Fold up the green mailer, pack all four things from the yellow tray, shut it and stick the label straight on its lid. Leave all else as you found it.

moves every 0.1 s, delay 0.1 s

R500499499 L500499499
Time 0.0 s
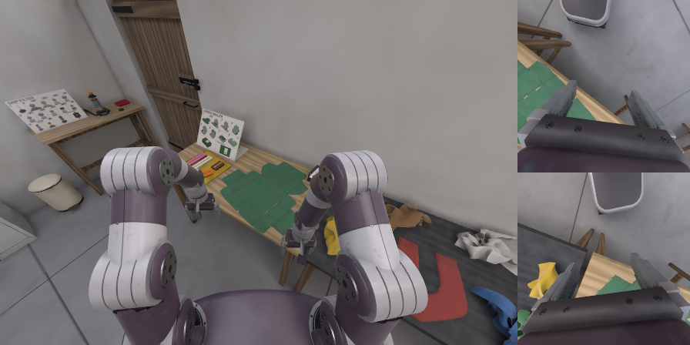C544 R535682324500600501400500499094e538558304 L442665352500600500400500499094e446556305

B501502498
B504509492
B509518483
B515527474
B519535467
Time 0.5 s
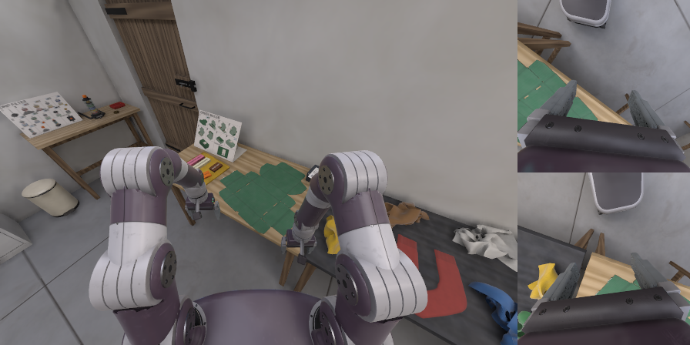C543 R534682325500600501400500499094e536558305 L442665353500600500400500499094e444556306

B523543460
B527550454
B530554449
B532558445
R500500500 B534561441
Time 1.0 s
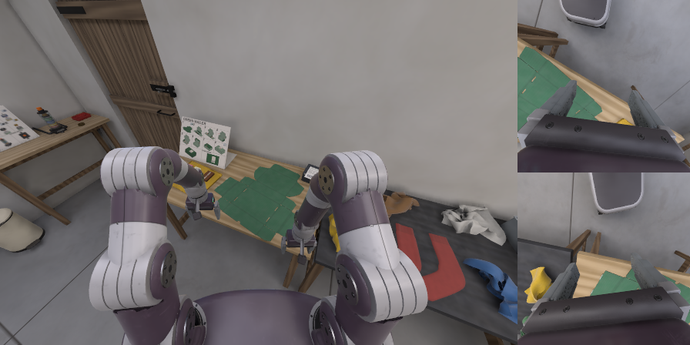C543 R535682324500600501400500499094e538558305 L442665353500600500400500499094e446556306

B535562441
B535561441
B534560443
B532557445
B530553449
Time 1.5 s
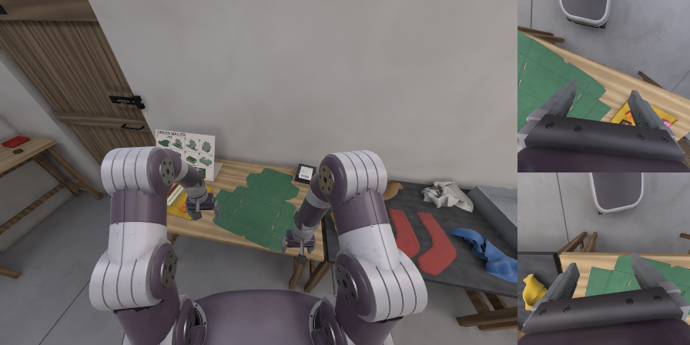C544 R536682324500600501400500499094e538558304 L442665352500600500400500499094e446556305

B526548454
B522542461
B518534468
B514526476
B509517484
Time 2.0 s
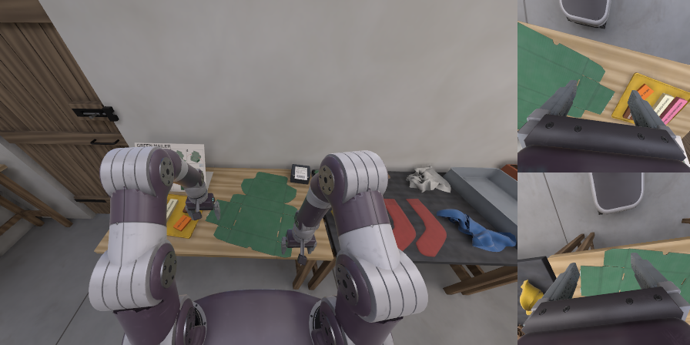C544 R536682324500600501400500499094e539558304 L443665352500600500400500499094e447556305

hold
hold
hold
R507504517500489500487 L503507515502514501487 B500500500
R511508536500479500473 L502517533503527502475
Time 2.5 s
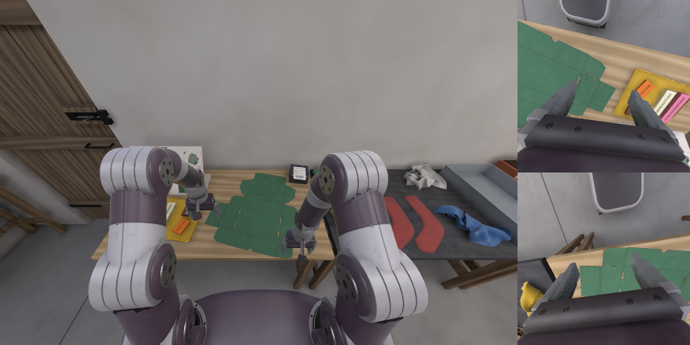C543 R536682327500600501400500493088e538559307 L442666355500600501400500506094e446557308

R513511546500475500500 L503523542503533503500
R514511545500474500487 L504522541504534503462
R516510543501473500500 L506520539504534503500
R516509542501474500486 L506518537505534503477
R515509543501474500500 L505519538505534503500
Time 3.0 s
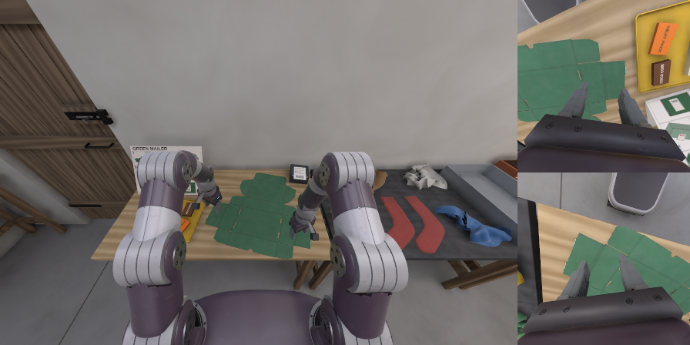C544 R545689351499600500416499445040e544569318 L445678377497600508425492566044e448571321

R515510544501474500487 L505520540505534503487
R515510544501474500500 L505521540504534503500
R515510544501474500486 L505520540505534503487
R516510543501474500500 L505520539505534503500
R515510542502474500493 L506520538505534502490
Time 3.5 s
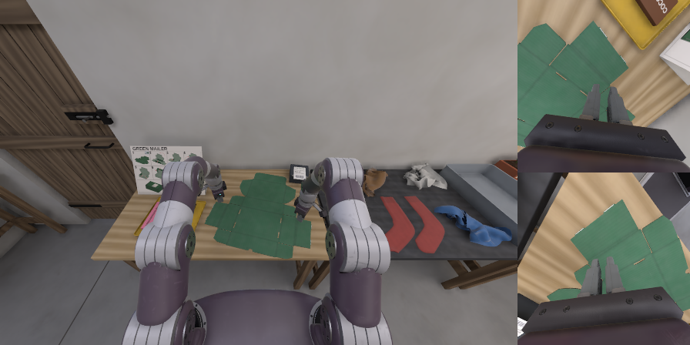C544 R552694372499600499446499416013e549582328 L448688395499599515471486595018e449589331

R514513540502475500500 L506520539505534502500
R512517536501478500495 L505522537505533503495
R508526524501486500500 L504529530505526502500
R505533513502493500500 L503536520505518501500
R502532504502497499500 L501538510505509500500
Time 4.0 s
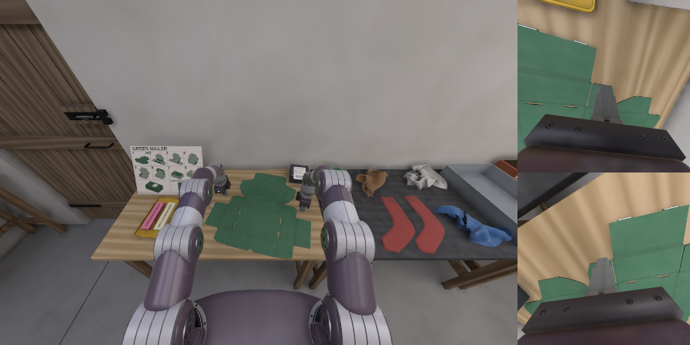C544 R557705386499600499475499403000e552601335 L450703412505598520521479596000e448615337

R500526500 L501535502
R500519499 L500527499
R500514499 L500519499502500500500
R500507499 L500509499
hold
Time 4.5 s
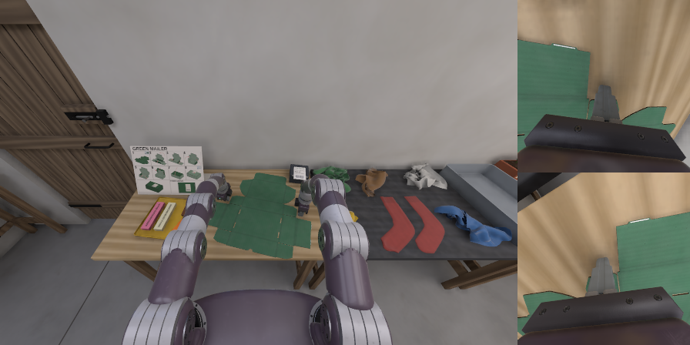C544 R557715387500600500476500403000e552609337 L451716413505597523523476594000e448627338

hold
hold
hold
R499500494 L499499493498500500500
R497498490500499500500 L497498485496499501500
R496498489499496500500 L494498475494496501500
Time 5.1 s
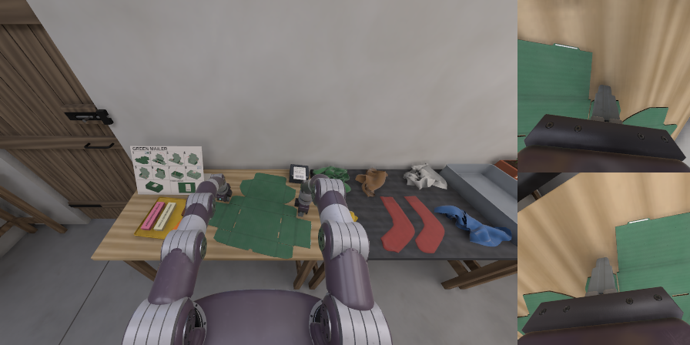C544 R557715385500600501476501403000e552607336 L450715410505598521523478595000e448624337

R495498492499494501500 L492498468493494501500
R495498495500492501500 L492498465493493501500
R495499496500492500500 L492499465493492501500
R495499496500492500500 L491500465492492501500
R495499495500492500500 L491500465492492501500
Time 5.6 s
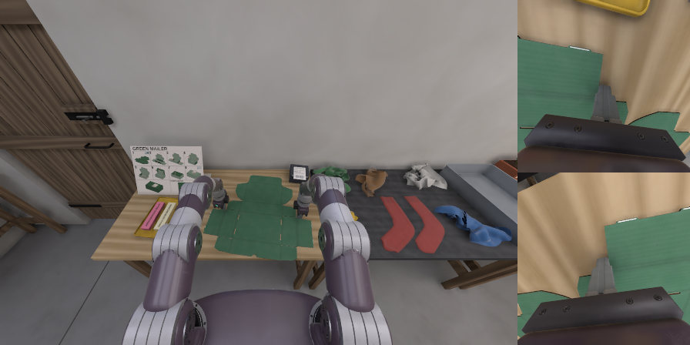C544 R554715383500600500489500401000e550606336 L446715394501600510511490599000e447611336

R495499495500492500500 L491499465492492501500
R495499496500493500500 L492499468493493501500
R497499497500495500500 L495499479495495500500
hold
L500499498
